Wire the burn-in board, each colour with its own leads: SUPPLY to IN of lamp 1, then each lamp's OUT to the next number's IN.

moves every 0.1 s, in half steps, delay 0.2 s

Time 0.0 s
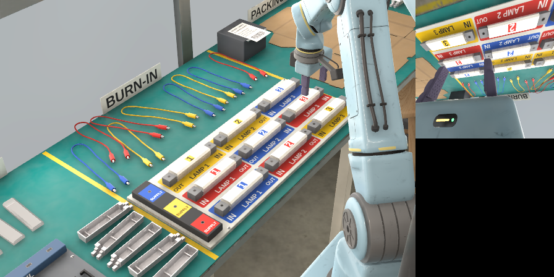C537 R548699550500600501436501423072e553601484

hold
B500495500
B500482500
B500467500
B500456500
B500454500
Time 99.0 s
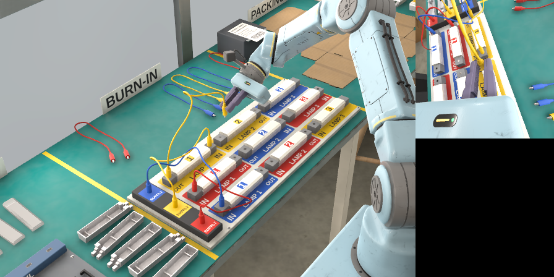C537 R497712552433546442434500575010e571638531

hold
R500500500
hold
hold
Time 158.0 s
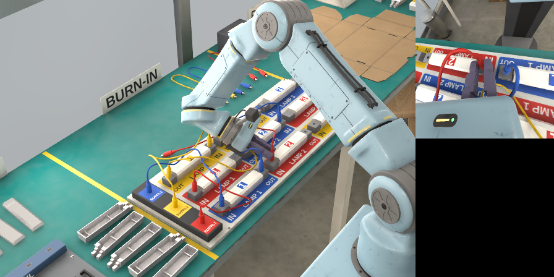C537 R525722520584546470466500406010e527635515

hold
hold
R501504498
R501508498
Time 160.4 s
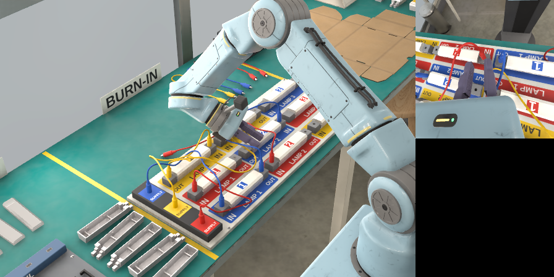C537 R516713523581552473468499405020e525631511

R468406515509492530500
R464412513508492531500
R462442512507492533500
R461472514509492534500
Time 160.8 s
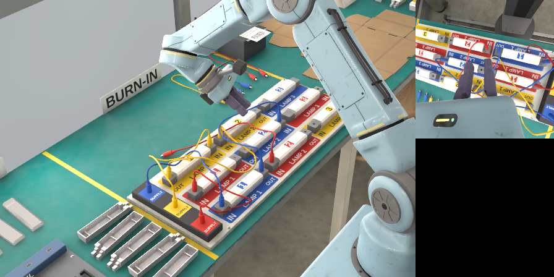C537 R508689525567573483475500403020e534611500

R461490514509492534500
R460498513508490536500
R459504514506490537500
R459502514506492537500e531494510
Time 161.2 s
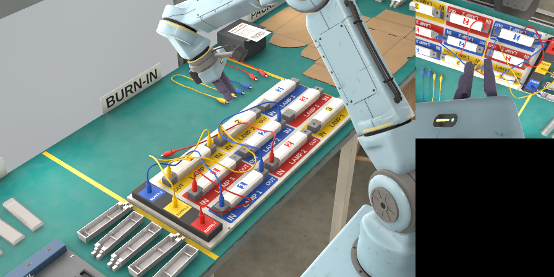C537 R500685528549587491481500402020e538606498

R457502513506492537500
R460502513506490537500
R458502512504490536500
R460506513504492536500
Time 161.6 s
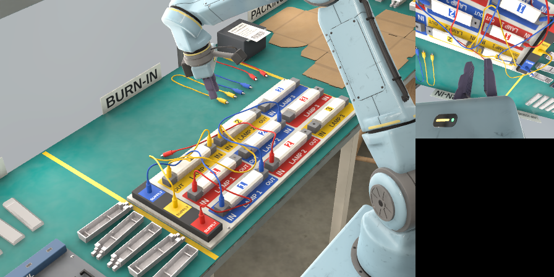C537 R490686531524597497489500401020e545605500

R460520513504492536500
R460534511502492535500
R466554509501492532500
R469574508500494530500
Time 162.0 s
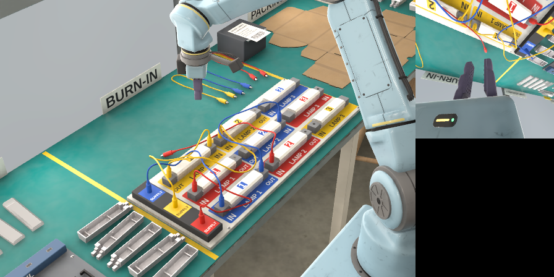C537 R481689533497600500496500400020e550605503

R469586508499494527500e509552552
R469592507499494527500
R470598509500492530500
R471596508501492528500
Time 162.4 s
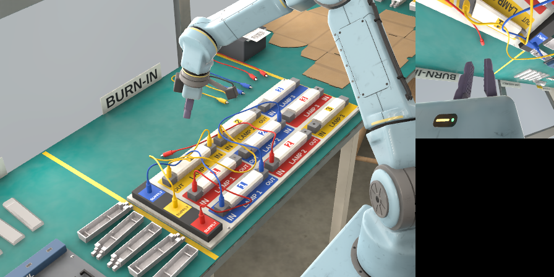C537 R473708535472596499502499400020e553617515

R475582505500494522500
R480562503500496518500
R490536502
R497514501
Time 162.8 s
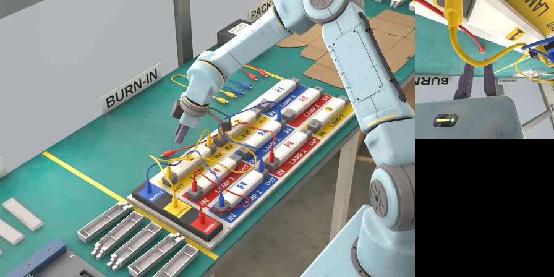C537 R467723536457590497507500400020e552627522

R500502500499500502500
hold
R502500501500500500500
hold
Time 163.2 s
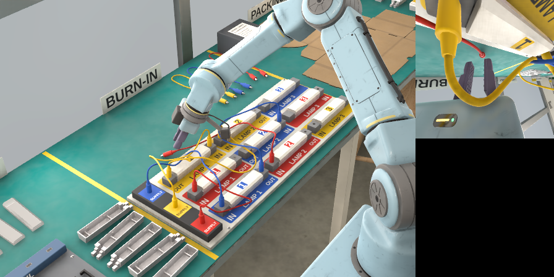C537 R467726537454589496507499400020e552631524

hold
hold
R490506497499504488500
R478512495501510476500
R470516493501512471500
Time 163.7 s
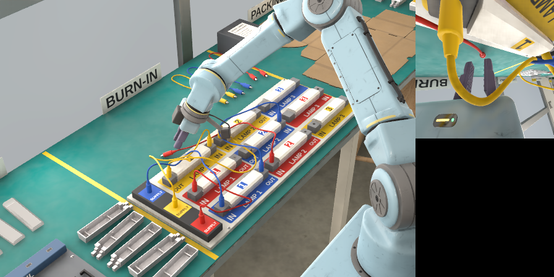C537 R467726537455589496507500400020e553631525

R475518496501512473500
R483522498500508482500
R490522497500504491500
R497518501
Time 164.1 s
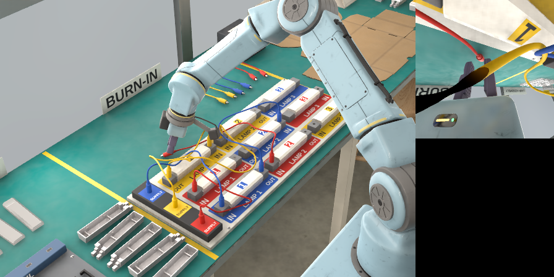C537 R462730536472596500499499400020e538631519

R500514500
R500506500
R500502500
R500502500500500500480
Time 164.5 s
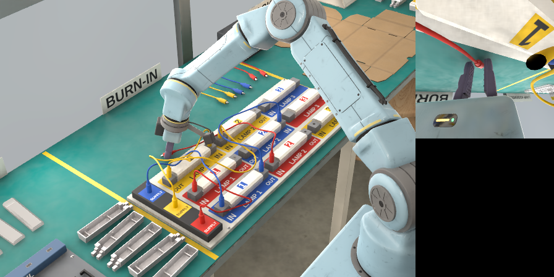C537 R461734536476597500497499400020e534633518

hold
hold
hold
hold
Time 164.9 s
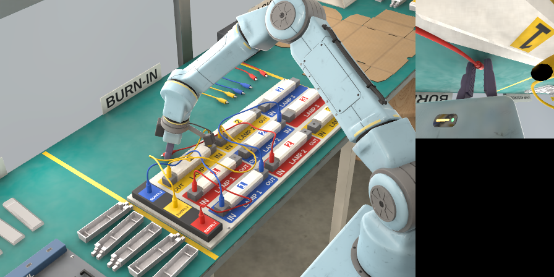C537 R461734536476597500497499400011e533634518

hold
hold
hold
R505468498500498496500
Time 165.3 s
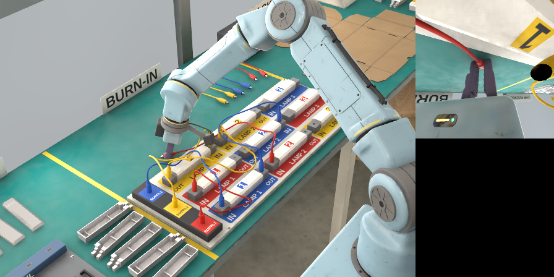C537 R461734536476597500497499400010e533634518

R512436495501494489500e515462485
R519418490500492482500
R525416491499490477500
R529410488500488475500
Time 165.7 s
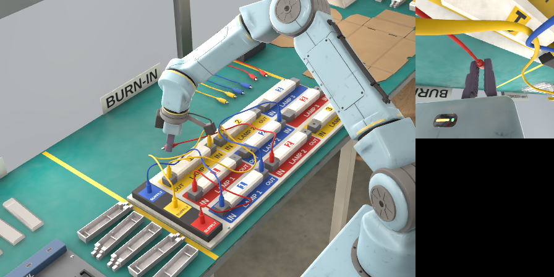C537 R463723535483599500500500400010e536627515

R529412488501488473500
R529414488501488473500
R529414488501488471500
R531414489501486471500
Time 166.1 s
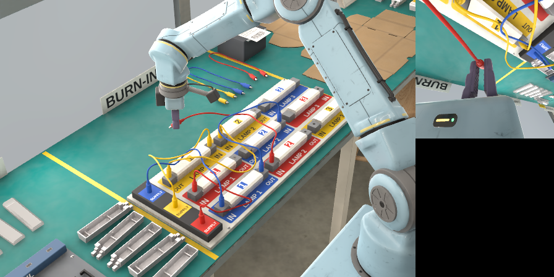C537 R469706532500600500508500400010e536618509

R531416489504486471500
R535434489505486469500e489476465
R536454487506484467500e486484470
R538478488507484465500
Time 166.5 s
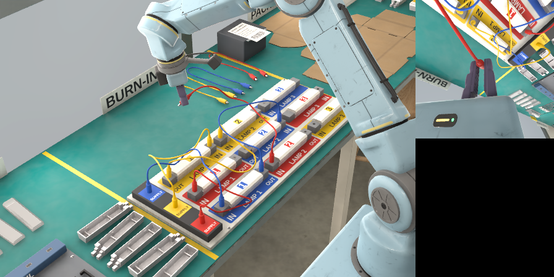C537 R477686529524597505519500402010e534608498

R539492486510484464500
R537502485510484464500
R535512489510484467500
R535538489510484467500
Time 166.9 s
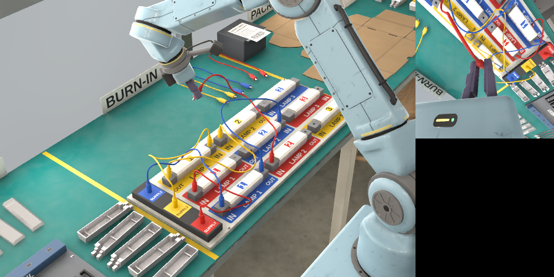C537 R484683527544589513529500404010e531606493

R535566489512486468500
R531586489512486472500
R531596489511486474500e456548515
R531598489512488472500e450558517
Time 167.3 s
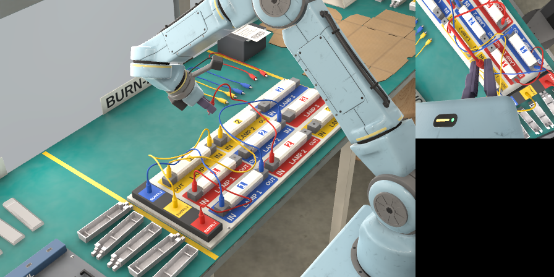C537 R491693525561575526539500408010e525609490

R527594492513488475500e447560511
R521578491510488481500e454554505
R517558493507492486500
R511530497504496493500
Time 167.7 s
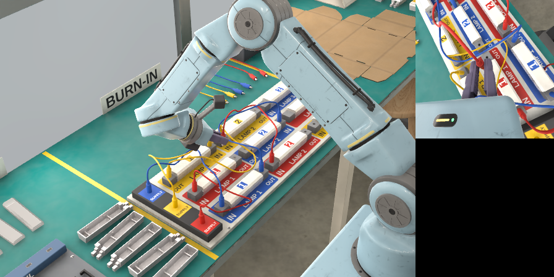C537 R498714523571559539548500412010e514621493

R504510497
hold
hold
hold
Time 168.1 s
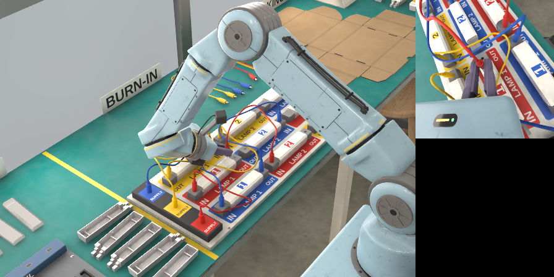C537 R500720522572554542551499414010e509627493

R510504507503500499500
R519508515
R521508516502500501500
R518506514
R510506507
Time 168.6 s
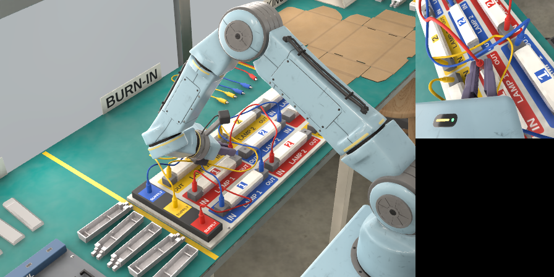C537 R502721524573554543551500414010e510627494

R504508505
R502508501
R500508500
R500510500
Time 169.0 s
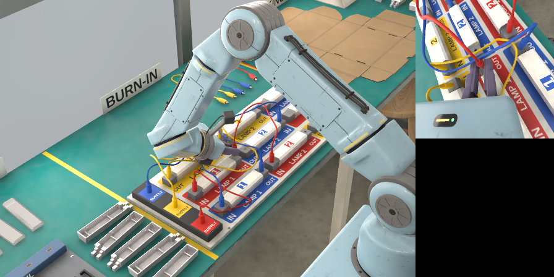C537 R504722526572554543551501414010e511627496

R500514500
R500520500
R500524500500500500500
R500522500
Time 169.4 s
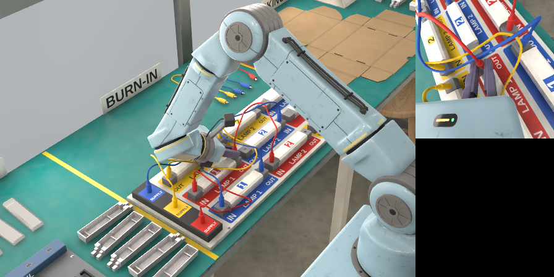C537 R504724526573554543550501414010e510629496

R500516500
hold
hold
R500508500
R500502500497500501510
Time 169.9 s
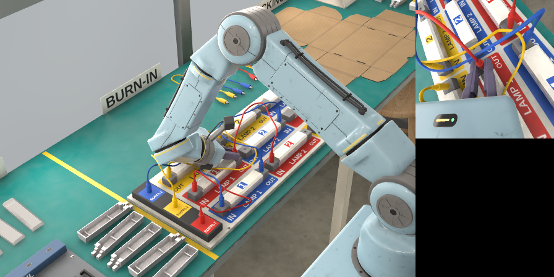C537 R504726526573553544550502414010e509630496

R500500500
hold
hold
hold
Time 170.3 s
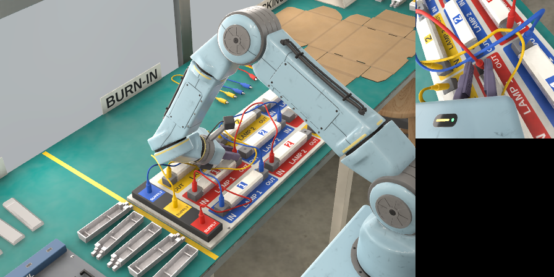C537 R504726525573554543550501413021e509630496

hold
R483478489e500488491
R469452477498500499500e499474477
R471426478e507454465
R483410489e519442465
